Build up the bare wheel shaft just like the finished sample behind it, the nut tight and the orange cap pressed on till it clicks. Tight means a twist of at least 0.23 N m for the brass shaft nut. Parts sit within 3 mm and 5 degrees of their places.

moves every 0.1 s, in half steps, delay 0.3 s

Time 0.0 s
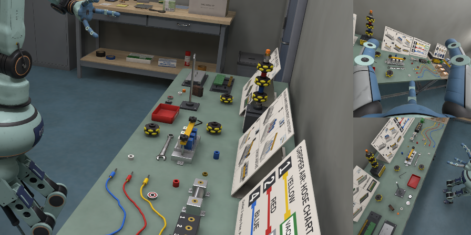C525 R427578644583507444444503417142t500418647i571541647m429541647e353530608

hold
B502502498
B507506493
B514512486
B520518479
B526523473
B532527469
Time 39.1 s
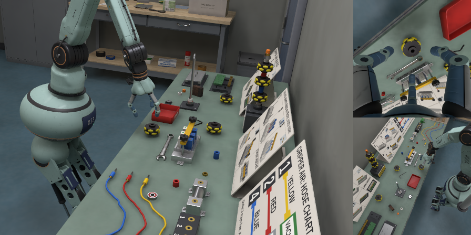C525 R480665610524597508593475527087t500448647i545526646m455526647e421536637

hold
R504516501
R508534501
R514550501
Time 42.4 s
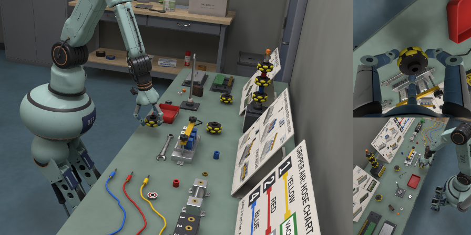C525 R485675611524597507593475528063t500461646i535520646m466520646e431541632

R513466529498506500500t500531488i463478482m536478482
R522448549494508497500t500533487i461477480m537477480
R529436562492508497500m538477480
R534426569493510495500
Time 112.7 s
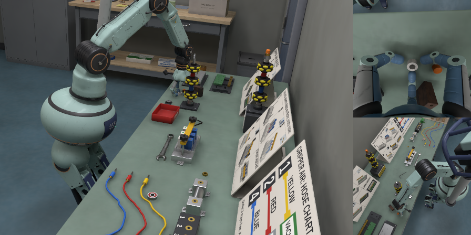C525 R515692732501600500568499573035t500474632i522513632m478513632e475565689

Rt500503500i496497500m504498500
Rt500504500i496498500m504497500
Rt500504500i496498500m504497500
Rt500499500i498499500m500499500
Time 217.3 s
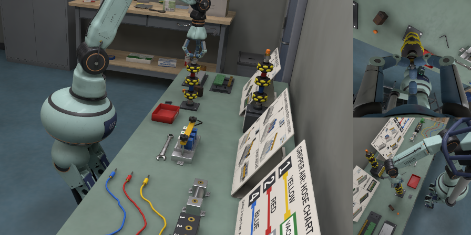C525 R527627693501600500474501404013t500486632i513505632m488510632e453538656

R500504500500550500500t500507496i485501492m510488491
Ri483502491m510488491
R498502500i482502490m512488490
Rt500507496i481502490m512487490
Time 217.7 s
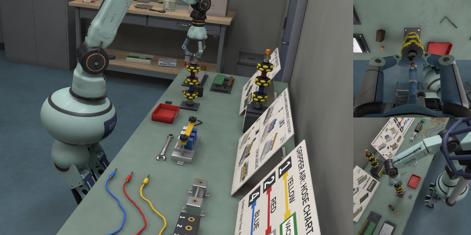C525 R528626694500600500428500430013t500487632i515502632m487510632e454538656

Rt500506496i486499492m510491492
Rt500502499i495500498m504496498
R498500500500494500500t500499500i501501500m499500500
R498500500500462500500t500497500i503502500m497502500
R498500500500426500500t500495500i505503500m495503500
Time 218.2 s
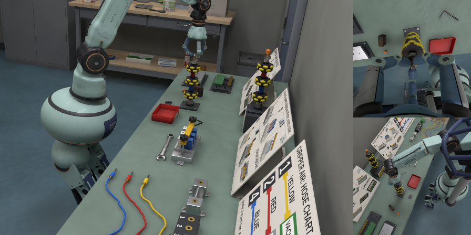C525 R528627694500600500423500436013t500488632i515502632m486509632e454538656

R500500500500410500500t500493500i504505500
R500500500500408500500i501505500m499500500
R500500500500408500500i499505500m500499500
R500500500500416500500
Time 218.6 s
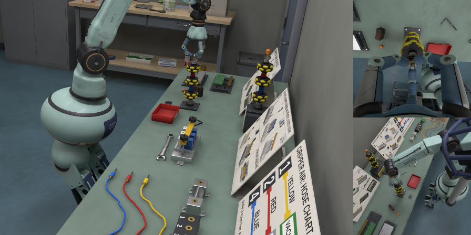C525 R527627694500600500444500417018t500485632i517503632m484510632e453538656

R500500500500448500500
R500500500500482500500
hold
hold
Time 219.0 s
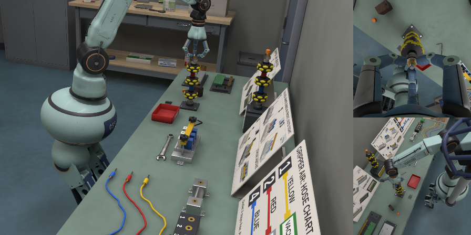C525 R527627693500600500508500400024t500480632i518509632m482510632e454538656

R500502500t500505500i496498500m504498500
hold
R500502500i496498500m504497500
Rt500503500i496498500m504497500
Rt500503500i496498500m500499500
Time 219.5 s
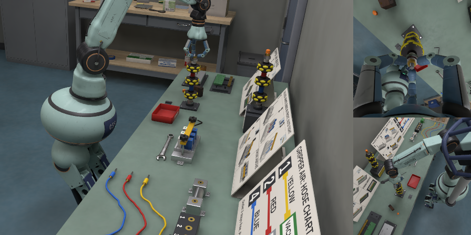C525 R527627693500600500516500401023t500481632i517509632m483510632e454538656

R500500500500506500500t500504501i496498501m499500500
R502502500500534500500t500502498i496498497m506497496
R500502500500564500500
R500502500500578500500t500503498i495497496m508496497
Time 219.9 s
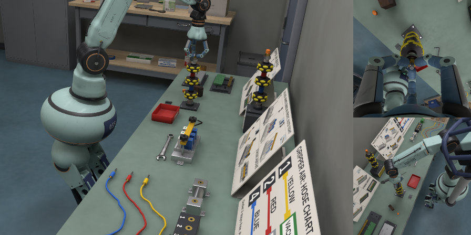C525 R527627693500600500516500401014t500485632i512507633m486508633e454538656

R500502500500576500500t500503499i495498498m506496498
R500502500500548500500i493499497m506493497
Rt500505498i491500496m506491496
Rt500505497i490500494m506490494
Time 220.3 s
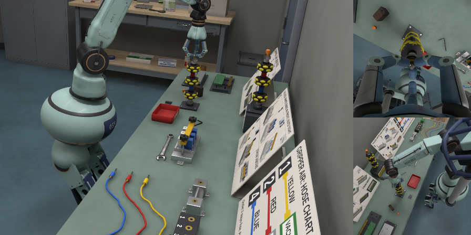C525 R527627693500600500477500403013t500486632i512505632m488509632e454538656

hold
Ri492499495m506493495
R502502502t500502500i497500499m502497499
R502502502500494500500t500499500i501501500m499500500
R500500500500462500500t500496500i503502500m497501500
R500500500500428500500t500494500i505502500m495502500
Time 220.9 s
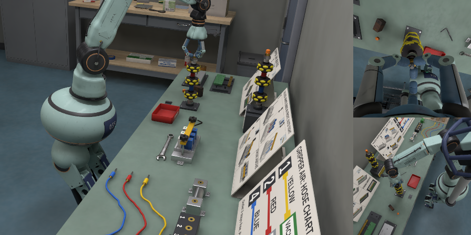C525 R527626693500600500457500410013t500486632i513504633m489511633e453538656

R500500500500412500500i504504500m495501500
R500500500500408500500m496499499
R500500500500408500500
R500500500500416500500i500502500
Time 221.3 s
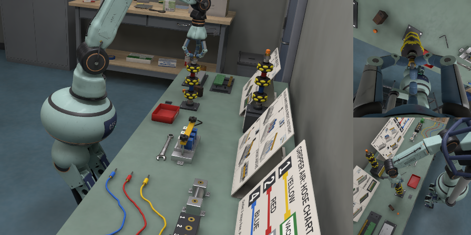C525 R527626693500600500484500401019t500482632i516506633m486512633e453538656

R500500500500448500500m500499500
hold
hold
hold
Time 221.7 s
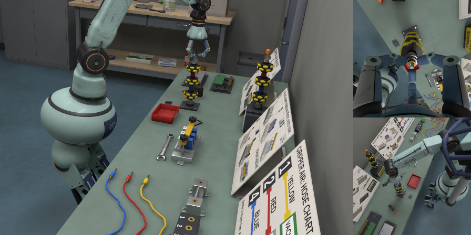C525 R527626693500600500550499413024t500480632i518509633m482511632e453538656

R500502500500500500500t500505500i495497500m504498500
R500504500
Rt500504500i495497500m504497500
Rt500504500i495497499m504497500
Rt500499500i495497500m500499500
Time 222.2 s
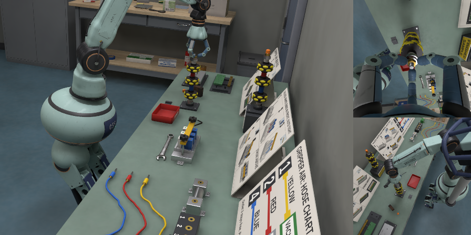C525 R527626693501600500556499417022t500481632i517510633m483510633e453538656

R500502500500506500500t500502498i495497496m505497496
R500502500500536500500
R500502500500568500500
R500500500500584500500i495499497
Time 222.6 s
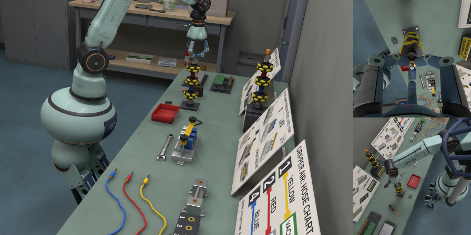C525 R527627693501600500556499417014t500484633i512507634m486508633e454538656

R500502502500580500500t500503498m505495496
R500502502500548500500t500504498i494499497m505494496
Rm504494497
R500502502500502500500t500501500i497500499m502495499
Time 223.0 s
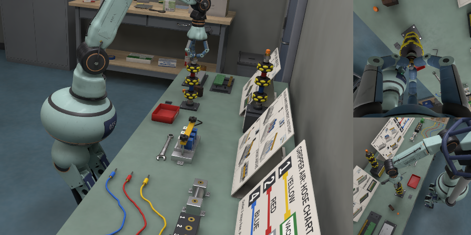C525 R528627693500600500517500401013t500484632i512505632m487509632e454538656

hold
hold
R500504502500544500500
R500504502500590500500t500501499
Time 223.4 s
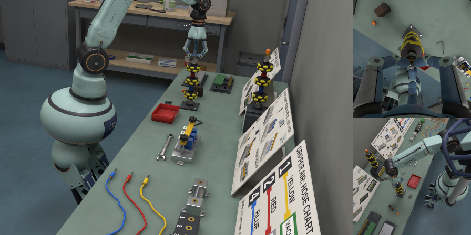C525 R527627693500600500495500400012t500486631i511506632m488508631e454538656

R502502502500608500500t500502499i495499498m503496497
R502502502500600500500i493500497m505494496
R502504502500562500500t500503498i492499496m505493495
Rt500503498i491499495m506493495
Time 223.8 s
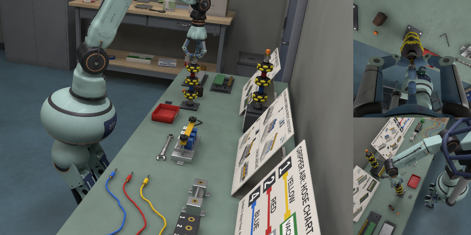C525 R527627693500600500462500407014t500485632i513506632m487508633e453538656

Rt500504498i491498495m507494495
Ri490498495m508493495
Rt500503498i492498496m506495496
R502502502t500501500i497499499m502498499
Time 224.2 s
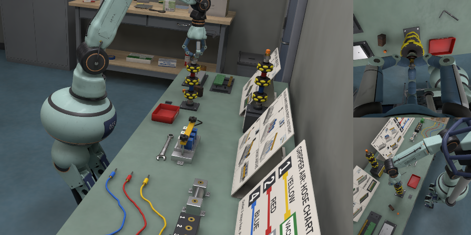C525 R527627693500600500423501436013t500486631i513506632m486508632e453538656

R502500502500492500500t500499500i501500500m499500500
R502500502500460500500t500496500i503502500m497502500
R500500502500426500500t500495500i504502500m496502500
R500500500500410500500m497502500
R500500500500408500500i503502500
R500500500500408500500
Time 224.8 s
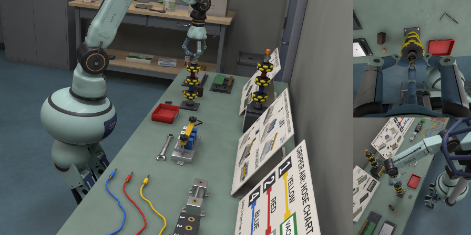C525 R527626693500600500432500427015t500484632i514507632m486508632e454538656

R500500500500410500500t500499501
R500500500500410500500
R500500500500408500500
R500500500502408500500i500501500
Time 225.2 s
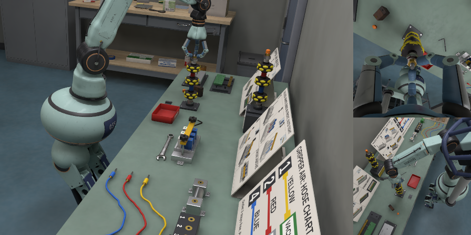C525 R527626694500600500494500400023t500481632i517509632m483510632e454538656

R500500500502408500500
R500500500500408500500
R500500500500414500500
R500500500500448500500
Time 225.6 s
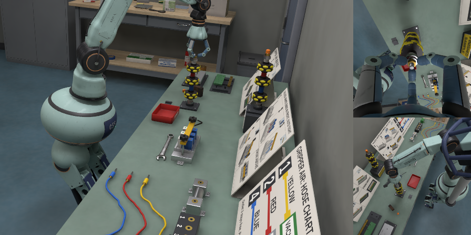C525 R527626694500600500559500420024t500480633i518510632m483510632e454538656

R500500500500482500500
R500500500
hold
Rt500505500i496498500m504498500
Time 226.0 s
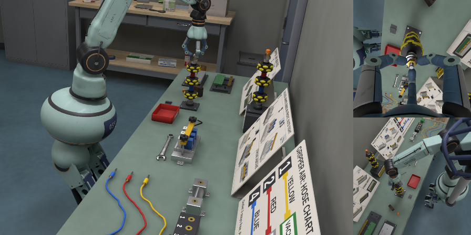C525 R527626694500600500594500465024t500480633i518510632m483510632e453538656

R500502500
R500504500t500505500i496498500m504498500
Rt500504500i496498500m504498500
Rt500499500i496498500m500500501
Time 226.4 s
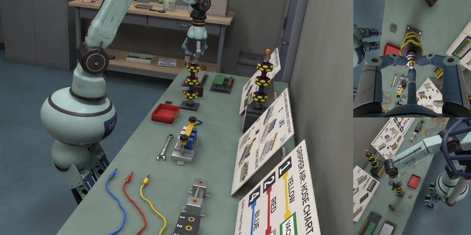C525 R527626694500600500594500466020t500483633i516509632m484509632e454538656

Ri496498500m499500500
R502502500500506500500t500500499i500499500m501499500
R500502500500538500500t500505498i497498497m506497497
R500502500500570500500
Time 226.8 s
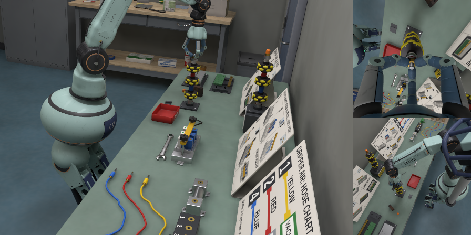C525 R527627694500600500594500466014t500485633i512507633m486508633e454538656

R500500500500584500500
R500502500500586500500m503496497
R502502500500588500500i494499497m503494496
R502504500500582500500t500504498i492500497m504491496
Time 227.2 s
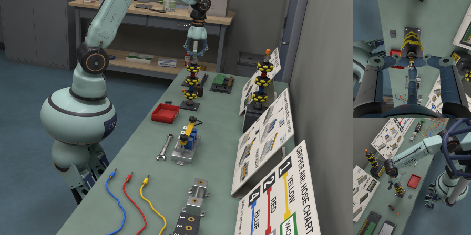C525 R527627694500600500576500435012t500485632i512506632m488509632e454538656

R500504500500552500500t500505497i492499496m504489495
Rm505488494
Rt500507496i493498496m504487494
Ri492498495m505486493
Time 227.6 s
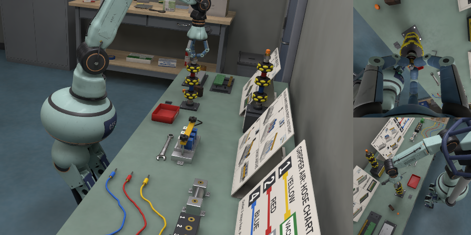C525 R528627693500600500526500403014t500485633i512506632m489512633e454538656

R500502502500506500500t500508495i491498495m505485493
R500502502500538500500
R498502502498570500500t500509494i490497494m506484491
R497502504498584500500t500510494m506483491
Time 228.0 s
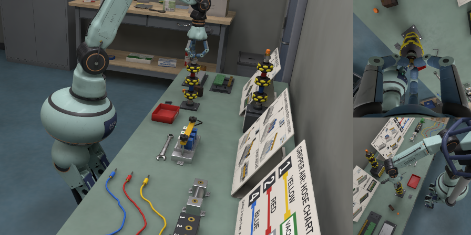C525 R528627693500600500522500402013t500485633i511506632m489512633e454538656

R497502504500588500500m505481490
R497502504500588500500t500511493i490497493m505479489
R497502506500582502500
R497502508500552500500t500513492i489497493m504477488
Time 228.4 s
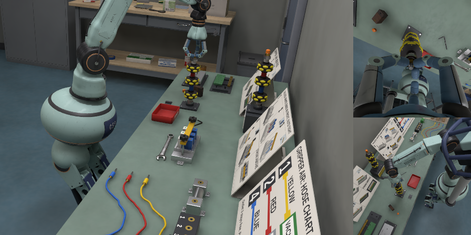C525 R528627693501600500471500404012t500485632i510506631m492514632e454538656

R499502508500518500500t500514491
R498500510500504500500
Rt500515489i489497493m501478491
hold
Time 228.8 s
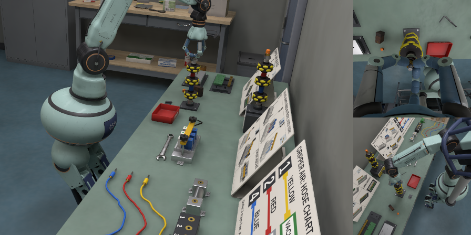C525 R528627692501600500430500428009t500485633i509505631m496513630e454538655

Rt500512491i491497494m502482493
Rt500504497i497499498m501496498
R496498509500494500500t500499500i501501500m499501500
R496498509500460500500t500496500i503502500m497502500
R497498508500426500500t500494500i504502499m494502500
R499500504500410500500t500495500i506503500m490500502
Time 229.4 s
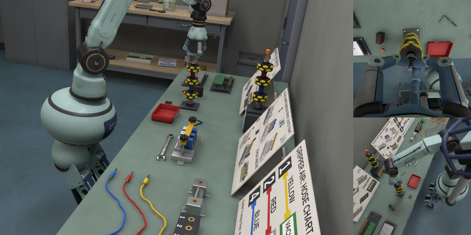C525 R528627692501600500430500429009t500486633i509506631m497513629e454538655

R500500502500408500500i506502501m490498503
R500500500500406500500m493499503
R500500500500414500500i502501501m494498502
R500500500500448500500
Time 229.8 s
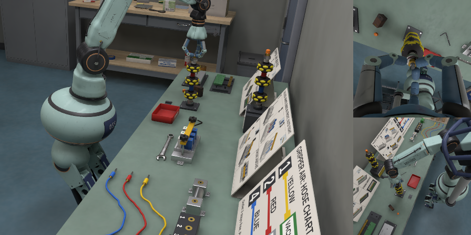C525 R527626694501600500477500403020t500480633i515509631m490514630e453538656

R500500500500482500500m498498501
hold
hold
R500502500t500505500i496498500m504497500
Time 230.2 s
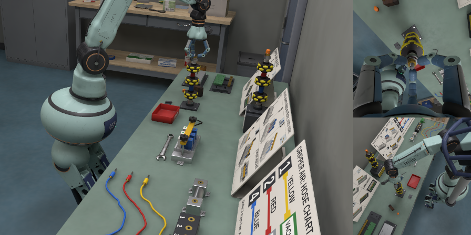C525 R527626694501600500526500404025t500479633i518510632m483511632e453538656

hold
R500502500t500505500i496498500m505497500
Rt500504500i496497500m501500500
Rt500504500i496497500
R502502500500506500500t500499500i496497500
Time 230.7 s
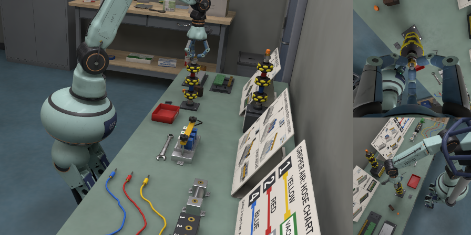C525 R527627694501600500527500404019t500483633i515509632m485509633e453538656

R500502500500536500500t500503498i496498497m507496496
R500502500500566500500
R500502500500580500500t500503498m506496496
R500502500500578500500m504496497
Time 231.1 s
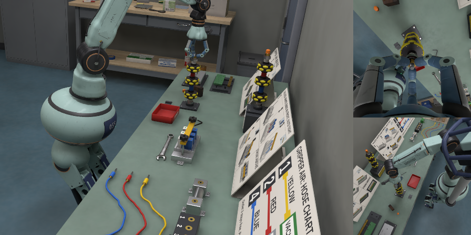C525 R528627694501600500525500403014t500486633i512507633m485509633e454538656

R500502500500548500500
R502502500500518500500t500503498i495499497m503494497
Rt500504498i493499497m504493497
Ri492499496m505492496
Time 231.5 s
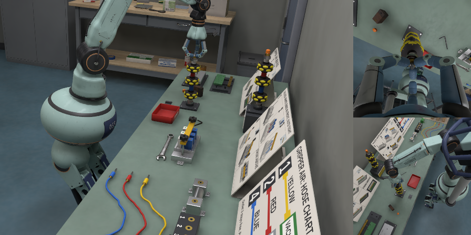C525 R527627693501600500472500404013t500486632i513506632m488509632e453538656

R502502500500504500500
R500504500500528500500t500505497i491499495m506491494
R500504500500554500500t500506496i490499494m507490493
R500504502500564502500
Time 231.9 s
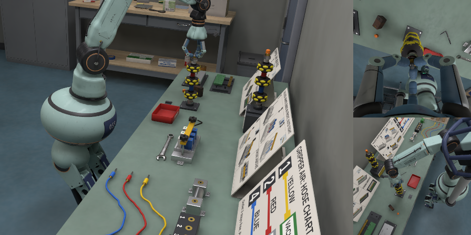C525 R527627693501600500465500406013t500486632i513506632m488510633e453538656

R500504502500562502500t500507496i487500493m507487492
R500504502500540500500m507484492
Rt500508495i485502492m507482491
Ri484503492
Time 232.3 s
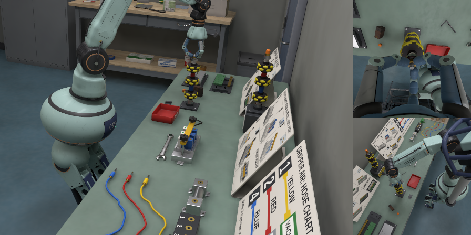C525 R527627693500600500436500423014t500486632i514503632m489512633e454538656

Rt500509494i483504491m507480489
Rt500507496i488500493m508486492
R499502504t500502499i495501498m503495498
R499500504500496500500t500499500i501501500m499500500
R500500502500462500500t500496500i503502500m497502500
R500500502500426500500t500494500i504503500m495502500
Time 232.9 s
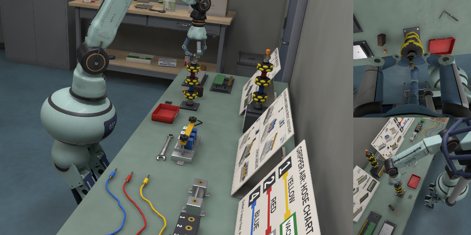C525 R527627693500600500424500435014t500486632i514502632m489513632e454538656

R500500500500412500500i504503500m496501500
R500500500500408500500i502504500m497498500
R500500500500410500500i500504500m497497500
R500500500500416500500i499504500m498497500
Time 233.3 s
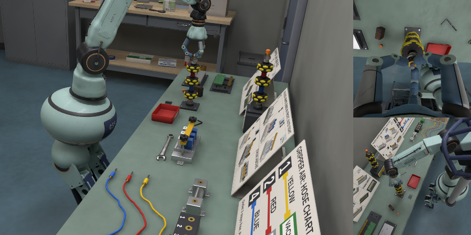C525 R527627694500600500445500416020t500482632i517503632m487515632e454538656

R500500500500446500500i499503501m498498500
Rm499498500
hold
hold
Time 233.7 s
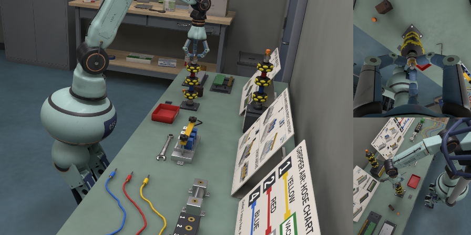C525 R527627694500600500509500400024t500480632i518508632m483512632e454538656

Rt500505501i496498500m504497500
R500502500
Rt500504500i495497500m504498500
R500502500t500504500i495497500m504498500
Rt500504500i495497500m500501500
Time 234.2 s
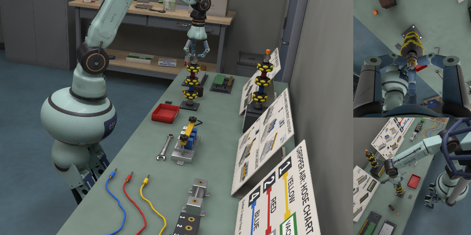C525 R527627694500600500518500402022t500481632i517510633m483510633e454538656

R500502500500504500500t500500499i499499499m501500499
R500502500500526500500t500502497i495497496m506497496
R500502500500552500500
R500500500500562500500t500503499
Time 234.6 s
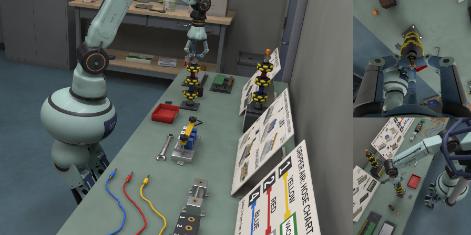C525 R527627693500600500517500402013t500486633i512507634m486508633e454538656

R500500500500560500500
R500502500500538500500m504496498
Ri493499497m504494497
Rt500504498i492499496m505493496
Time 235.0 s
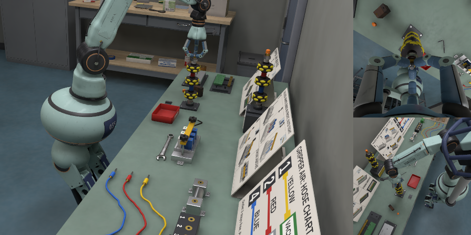C525 R527627693500600500485500401012t500486631i512506632m488508632e454538656

Ri491499495m505492495
R502504502500504500500t500505497i490499495m506491495
R502504502500532500500
R500504500500560500500t500506497i488499494m507490494
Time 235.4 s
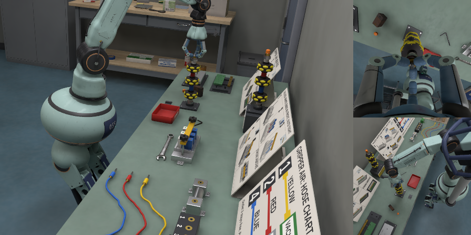C525 R527626693500600500469500405013t500486632i513505633m488509632e454538656

R500504500498572500500t500506496i487499492m508488492
R500504502498570500500
R500504502500544500500t500508495i484501491m508484491
Ri483503491m507482490
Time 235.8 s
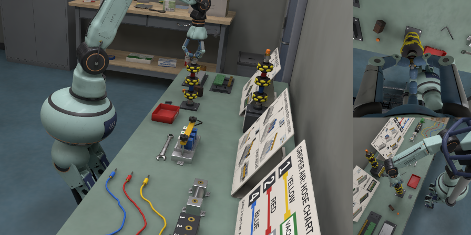C525 R527626693500600501448501414014t500486632i513504633m488511633e453538656

Rt500509494i482504490m508481489
Rm508480489
Rt500507496i486500492m509485491
R499502504t500502499i495501498m503495498
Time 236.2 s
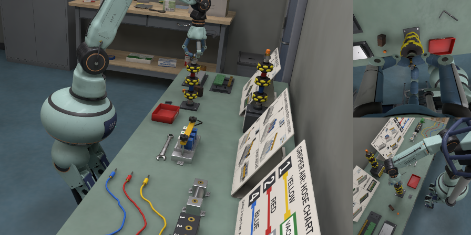C525 R527627693500600500423500436014t500486632i514501632m489513633e453538656

R499500504500494500500t500499500i501501500m499500500
R499500504500462500500t500496500i503502500m497502500
R500500502500428500500t500494500i505503500m495503500
R500500500500412500500i504506500m495500500
R500500500500408500500i502506500m496497500
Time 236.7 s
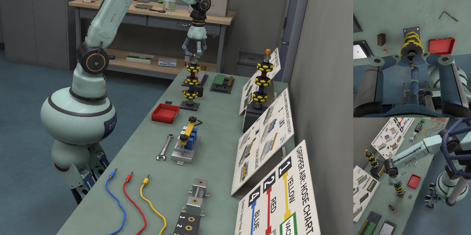C525 R527626693500600500427500432015t500485632i515502633m489513633e453538656

R500500500500408500500i500505500m497496500
R500500500500414500500
R500500500500448500500m499498500
R500500500502482500500
